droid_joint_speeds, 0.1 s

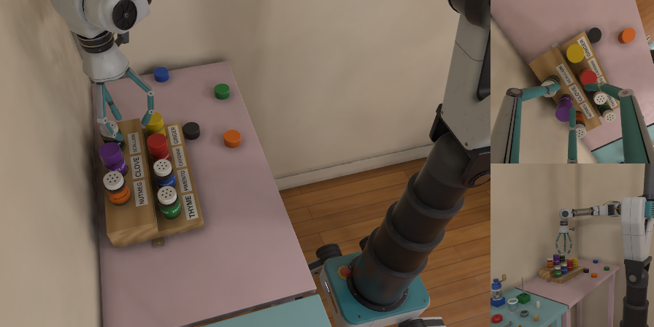R joints 88 43 -92 86 90 -86 -79, 647 -264 166, -2 3 -100, -53 85 3, 58, tips 0 -36 199, 31 18 199, -30 18 199. Torso joints 464. Base. Camera 528 386 796, -14 -60 -79, -98 22 0

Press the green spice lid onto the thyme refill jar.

[0.05, 0.58, -0.17, 0.57, -0.02, 0.13, 0.00, 0.66, 0.000, 0.000, 0.000, 0.000, 0.000, 0.000, 0.000, 0.000, 0.000, -0.036, 0.000, 0.000, 0.00]
